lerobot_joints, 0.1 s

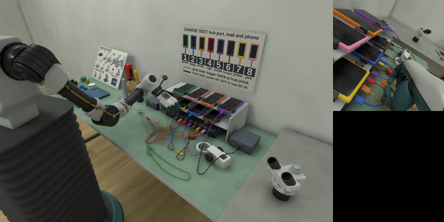R joints 27 14 71 -34 -95 101, 486 -475 846, 14 -19 -97, -30 -94 14, 0, tips 19 35 106, 19 56 108, 7 45 62, -10 43 55, -22 42 50. Torso joints 359. Base. Camera -386 -827 1442, 77 36 -52, 40 -92 -4
{"j1.pos": 26.7, "j2.pos": 13.8, "j3.pos": 71.0, "j4.pos": -33.9, "j5.pos": -95.2, "j6.pos": 101.2, "grip.pos": 0, "thumb_x.pos": 19.3, "thumb_y.pos": 35.3, "thumb_z.pos": 105.7, "index_x.pos": 18.5, "index_y.pos": 56.1, "index_z.pos": 107.7, "middle_x.pos": 6.6, "middle_y.pos": 45.0, "middle_z.pos": 62.5, "ring_x.pos": -10.0, "ring_y.pos": 43.0, "ring_z.pos": 55.4, "little_x.pos": -22.1, "little_y.pos": 42.1, "little_z.pos": 50.3, "t1.pos": 358.8, "forward.pos": 0.0, "left.pos": 0.0, "turn_left.pos": 0.0}

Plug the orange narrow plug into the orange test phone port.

{"j1.pos": 27.5, "j2.pos": 8.5, "j3.pos": 68.2, "j4.pos": -38.8, "j5.pos": -95.1, "j6.pos": 104.8, "grip.pos": 0, "thumb_x.pos": 19.5, "thumb_y.pos": 41.7, "thumb_z.pos": 103.1, "index_x.pos": 20.0, "index_y.pos": 48.4, "index_z.pos": 102.7, "middle_x.pos": 6.6, "middle_y.pos": 45.0, "middle_z.pos": 62.4, "ring_x.pos": -10.1, "ring_y.pos": 43.1, "ring_z.pos": 55.0, "little_x.pos": -21.7, "little_y.pos": 42.1, "little_z.pos": 50.4, "t1.pos": 358.8, "forward.pos": 0.1, "left.pos": 0.0, "turn_left.pos": 0.0}
